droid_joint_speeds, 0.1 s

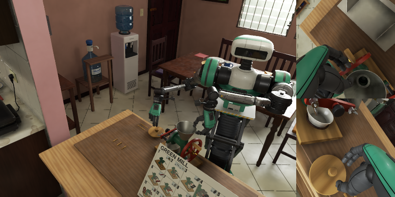R joints -40 24 50 123 65 -70 -33, 255 -471 98, -1 0 -100, 99 16 -1, 44, tips 15 18 124, 23 76 125, 6 76 125, -10 40 66, -22 39 60. L joints 99 -4 -86 69 88 -93 133, 458 -166 306, -18 -53 -83, -47 -70 54, 22, tips 15 -28 124, 24 -65 126, 6 -65 125, -10 -40 66, -22 -39 59. Torso joints 348. Base. Camera 1381 -63 1026, -78 -34 -52, -41 91 4

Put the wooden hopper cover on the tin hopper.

[0.08, -0.06, -0.32, -0.23, -0.19, 0.27, -0.12, 0.55, 0.000, 0.000, 0.000, 0.000, 0.000, 0.000, 0.000, 0.000, 0.000, 0.000, 0.000, 0.000, 0.000, 0.000, 0.000, 0.00, 0.00, 0.00, 0.00, 0.00, 0.00, 0.00, 0.77, 0.000, 0.000, 0.000, 0.000, 0.000, 0.000, 0.000, 0.000, 0.000, 0.000, 0.000, 0.000, 0.000, 0.000, 0.000, 0.000, 0.000, 0.000, 0.00]
